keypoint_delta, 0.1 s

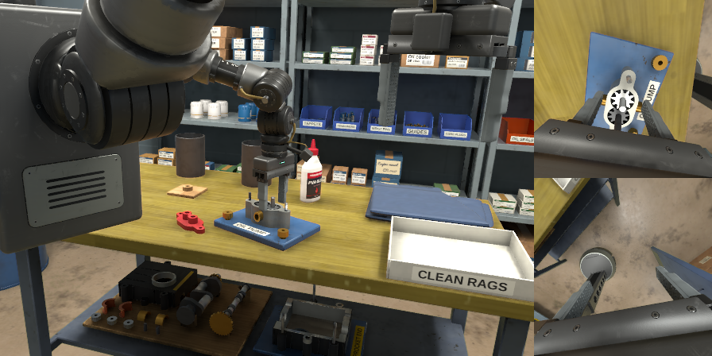R 191 75 501, 0 100 0, 71 0 -71, 110. L 25 372 1070, 0 100 0, -63 0 -78, 67. Camera 1422, 1 28 96, 100 -3 0

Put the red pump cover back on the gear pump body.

R500500500 L499496500501500501501500501
